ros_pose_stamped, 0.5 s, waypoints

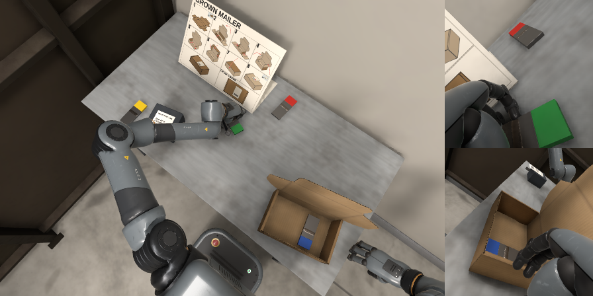R 399 -273 944, -1 0 -100, 9 100 0, 52, tips 17 13 123, 27 80 124, 6 81 125, -16 81 121. L 582 375 803, -6 2 -100, -99 16 6, 24, tips 16 -19 108, 26 -74 109, 6 -45 63, -13 -42 57. Base. Camera 192 130 1827, 25 19 -95, 62 -78 1
right_pose: {position: {x: 0.3992, y: -0.2727, z: 0.9441}, orientation: {x: -0.046, y: -0.999, z: 0.001, w: 0.003}}
right_gripper: {position: 0.0516}
right_thumb: {thumb_x: 0.0169, thumb_y: 0.0127, thumb_z: 0.1234}
right_index: {index_x: 0.0266, index_y: 0.0805, index_z: 0.1241}
right_middle: {middle_x: 0.0056, middle_y: 0.0810, middle_z: 0.1250}
right_ring: {ring_x: -0.0156, ring_y: 0.0811, ring_z: 0.1211}
left_pose: {position: {x: 0.5820, y: 0.3752, z: 0.8033}, orientation: {x: 0.649, y: -0.761, z: -0.028, w: 0.015}}
left_gripper: {position: 0.0239}
left_thumb: {thumb_x: 0.0163, thumb_y: -0.0188, thumb_z: 0.1078}
left_index: {index_x: 0.0264, index_y: -0.0737, index_z: 0.1088}
left_middle: {middle_x: 0.0056, middle_y: -0.0447, middle_z: 0.0634}
left_ring: {ring_x: -0.0135, ring_y: -0.0421, ring_z: 0.0567}
base: {forward: 0.0000, left: 0.0000, turn_left: 0.000}

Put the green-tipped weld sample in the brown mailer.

right_pose: {position: {x: 0.3984, y: -0.2733, z: 0.9444}, orientation: {x: -0.046, y: -0.999, z: 0.001, w: 0.003}}
right_gripper: {position: 0.0514}
right_thumb: {thumb_x: 0.0169, thumb_y: 0.0126, thumb_z: 0.1234}
right_index: {index_x: 0.0268, index_y: 0.0806, index_z: 0.1241}
right_ring: {ring_x: -0.0155, ring_y: 0.0807, ring_z: 0.1210}
left_pose: {position: {x: 0.5582, y: 0.3164, z: 0.9553}, orientation: {x: 0.610, y: -0.792, z: -0.027, w: 0.015}}
left_gripper: {position: 0.0087}
left_thumb: {thumb_x: 0.0186, thumb_y: -0.0324, thumb_z: 0.1044}
left_index: {index_x: 0.0255, index_y: -0.0599, index_z: 0.1036}
left_middle: {middle_x: 0.0056, middle_y: -0.0448, middle_z: 0.0633}
left_ring: {ring_x: -0.0134, ring_y: -0.0421, ring_z: 0.0566}
